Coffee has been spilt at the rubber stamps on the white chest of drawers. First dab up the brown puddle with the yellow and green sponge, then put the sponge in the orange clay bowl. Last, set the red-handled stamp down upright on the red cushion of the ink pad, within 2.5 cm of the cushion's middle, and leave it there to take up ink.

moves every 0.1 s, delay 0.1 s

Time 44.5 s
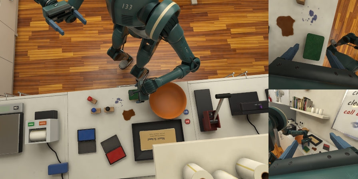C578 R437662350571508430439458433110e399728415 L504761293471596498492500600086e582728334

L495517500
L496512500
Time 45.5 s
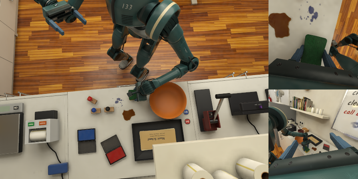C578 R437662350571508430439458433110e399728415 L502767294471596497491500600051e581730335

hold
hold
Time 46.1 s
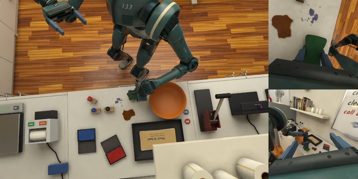C578 R438662350571508430439458433110e399728415 L501760291471596497488500599046e579729333

L485480464500490500500e475502471
L481489455500489500500e469502469
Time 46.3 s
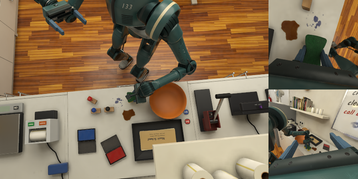C578 R438662350571508430439458433110e399728415 L499756284471596495482500598046e574730326

L481497455500490500500e469501474
L483503460500491500500
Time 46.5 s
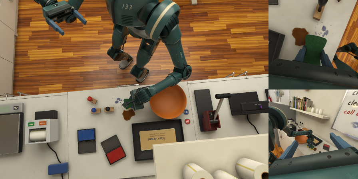C578 R438662350571508430439458433110e399728415 L494755274472596493474500597046e566730320

L486508468499492500500
L492513481499494500500
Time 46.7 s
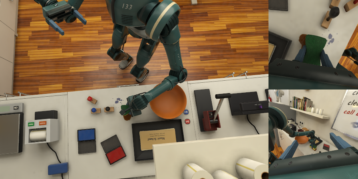C578 R437662350571508430439458433110e399728415 L491757267473596491468500595046e561730317

L497515493
L499510499
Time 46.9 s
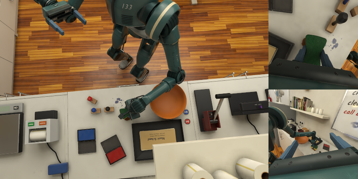C578 R437662350571508430439458433110e399728415 L490760265473596491466500594046e560730317

hold
L500501500
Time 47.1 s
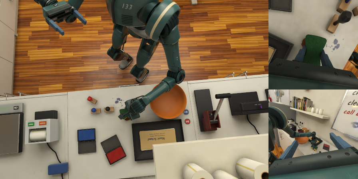C578 R437662350571508430439458433110e399728415 L490761265473596490466500594046e560730317

hold
L500501500
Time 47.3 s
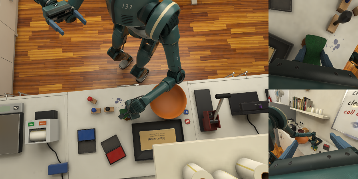C578 R437662350571508430439458433110e399728415 L490761265473596490466500594046e560730317

L500507501
L501513501500499501500
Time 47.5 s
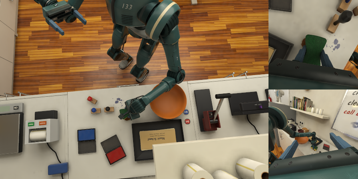C578 R437662350571508430439458433110e399728415 L490762265473596490466500594046e561731318

L500514500
L500513500
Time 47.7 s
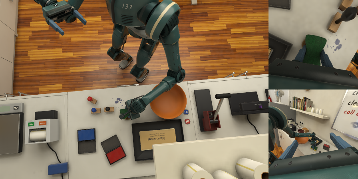C578 R438662350571508430439458433110e399728415 L490766265472595490465500594046e561731319

L500509501
hold
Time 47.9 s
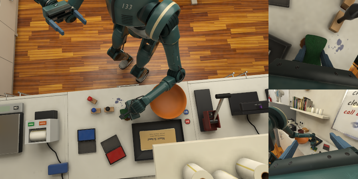C578 R437662350571508430439458433110e399728415 L490767265472595489465500594046e561732320

hold
L500502500
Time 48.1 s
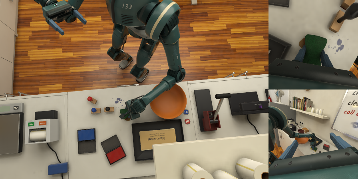C578 R438662350571508430439458433110e399728415 L490767265472595489465500594046e561732320

L501495500
L502488498e498499496
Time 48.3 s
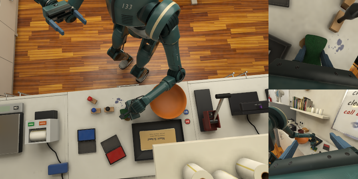C578 R437662350571508430439458433110e399728415 L490766265472595490465500594046e561731319

L503486494
L504490492
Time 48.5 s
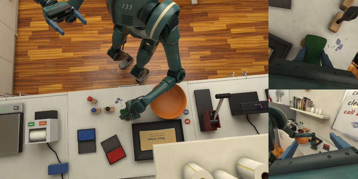C578 R438662350571508430439458433110e399728415 L491763264472595490466500594046e561731318

L505498490
L505506489
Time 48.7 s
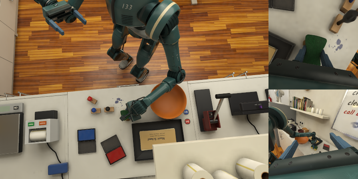C578 R438662350571508430439458433110e399728415 L492762262472595490466500594046e561730317

L503512493
L501515497
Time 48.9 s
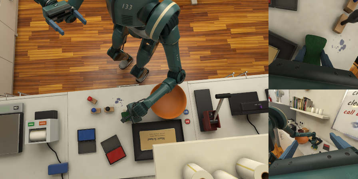C578 R437662350571508430439458433110e399728415 L493766260472595490466500594046e561730317

L501511500
hold
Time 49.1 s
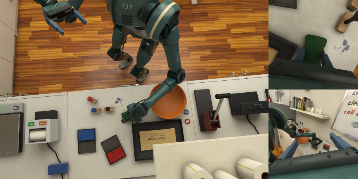C578 R437662350571508430439458433110e399728415 L493767260472595490466500594046e561730318

hold
L501490500500499499500
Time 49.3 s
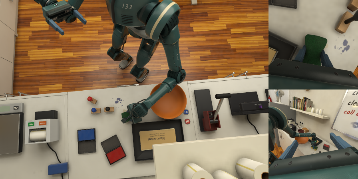C578 R437662350571508430439458433110e399728415 L493767260471595490466500594046e561731318

L502475501500498499500
L506461502500496500500e502493493
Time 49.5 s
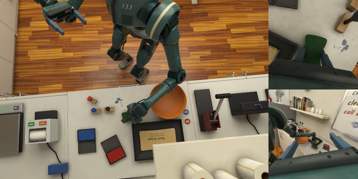C578 R437662350571508430439458433110e399728415 L493762260472595489464500593046e562729316

L513456505500494500500
L524460509501488499500e523485496
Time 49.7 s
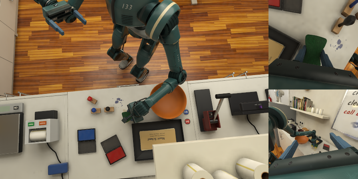C578 R437662350571508430439458433110e399728415 L496752261473595487460501591046e563728315

L534469513501482499500e537479501
L542479516501478500500e542481513
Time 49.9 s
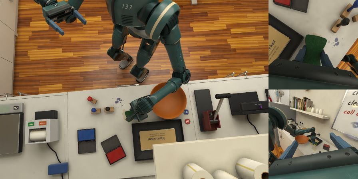C578 R437662350571508430439458433110e399728415 L504744264475596484447501585046e571723315

L547489518501477500500e543484523
L549495519501478499500e540488531
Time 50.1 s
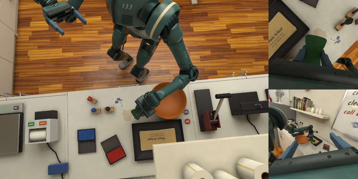C578 R437662350572508431439458433110e399728415 L514742267478595480433500574046e581720320

L550498519501478499500
L550501519500478499500e525501543
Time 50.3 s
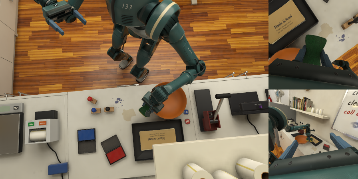C578 R437662350572508431439458433110e399728415 L525741272482596477422500562046e588719328

L550503520500478499500e523500545
L548509518501477499500e514504546
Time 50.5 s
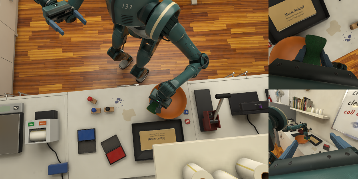C578 R438662350572508431439458433110e399728415 L536741276486595474413500549046e593719338

L545517516501476499500
L535526513500483499500
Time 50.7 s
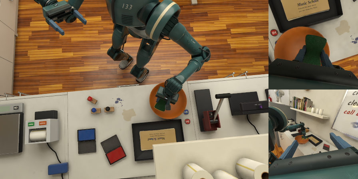C578 R438662350572508431439458433110e399728415 L546745279491596473405500532046e594721349

L525533510500491499500
L516535506500495499500
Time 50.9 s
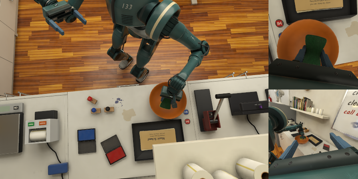C578 R437662350571508430439458433110e399728415 L551752282493596472403500525046e594723357

L508533503500497500500
L503526501
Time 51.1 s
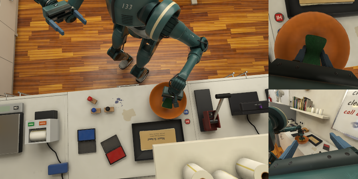C578 R438662350571508430439458433110e399728415 L553760282494596472403500523046e594724362

L502518501500499500500
L501510501
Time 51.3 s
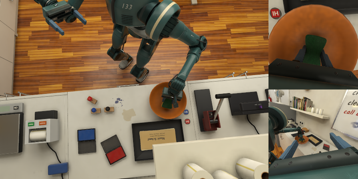C578 R438662350571508430439458433110e399728415 L553764282494596472403500522046e593724363

hold
hold
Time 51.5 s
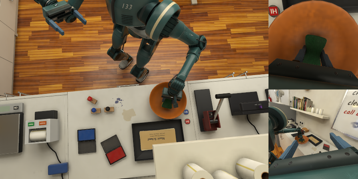C578 R437662350571508430439458433110e399728415 L554765282494596472402501522046e593724364

hold
L500500500500500500530
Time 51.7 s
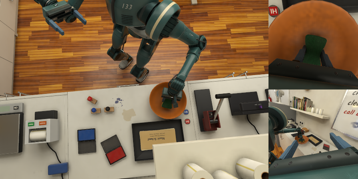C578 R437662350571508430439458433110e399728415 L554765282494596472402501522046e593724364

hold
hold
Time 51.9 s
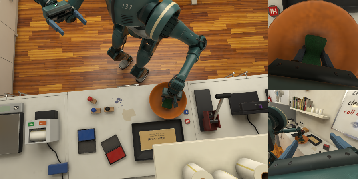C578 R437662350571508430439458433110e399728415 L554765282494596472402501522060e593724364

hold
hold
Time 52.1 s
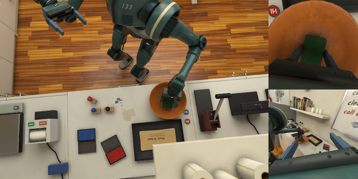C578 R437662350571508430439458433110e399728415 L554765282494596472402501522076e593724364

hold
hold
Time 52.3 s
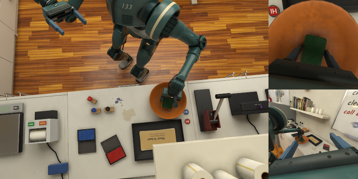C578 R437662350571508430439458433110e399728415 L554765282494596472402501522076e593724364

hold
L499487503500502500500
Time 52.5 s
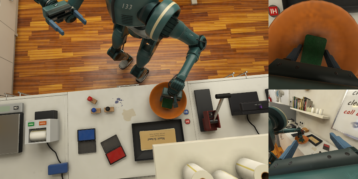C578 R437662350571508430439458433110e399728415 L554765282494596472402501522076e593724364

L498474505499503501500
L493465506499505501500
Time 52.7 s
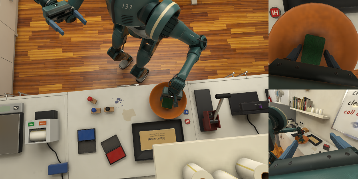C578 R437662350571508430439458433110e399728415 L553759284493595471403500524076e594723363

L485461505498507502500
L474468497497511503500
